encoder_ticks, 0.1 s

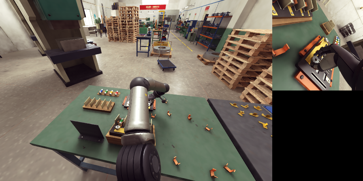R joints 146 68 -100 72 -100 86 37, 53 -622 894, 0 0 -100, 100 5 0, 21, tips 13 24 104, 20 57 105, 5 58 105, -8 34 53. Torso joints 771. Base. Head -80 38. Camera 65 -88 1457, 14 -78 -62, -98 -17 0
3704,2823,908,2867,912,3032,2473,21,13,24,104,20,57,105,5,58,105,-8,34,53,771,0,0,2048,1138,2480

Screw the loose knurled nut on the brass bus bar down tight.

3705,2772,913,2988,1007,2938,2559,6,14,36,101,19,49,104,5,51,103,-8,34,51,771,0,0,2048,1138,2480
